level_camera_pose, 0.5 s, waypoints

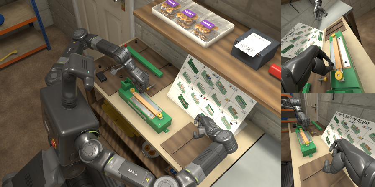R 241 1052 655, -47 85 24, 17 -18 97, 21, tips 16 22 106, 17 72 108, 6 43 74, -10 40 66, -22 39 59. L 1 1104 928, 12 99 -8, -82 14 56, 5, tips 13 -30 125, 17 -55 126, 6 -44 66, -10 -42 59, -21 -41 53. Base. Camera 2000, 0 77 63, 100 0 0
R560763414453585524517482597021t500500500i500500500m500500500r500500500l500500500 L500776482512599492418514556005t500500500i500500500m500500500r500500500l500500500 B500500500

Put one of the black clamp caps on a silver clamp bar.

R560763414453585524517482597020i499500500m500501499 L501776482512599494419514557000t501495499i501506498
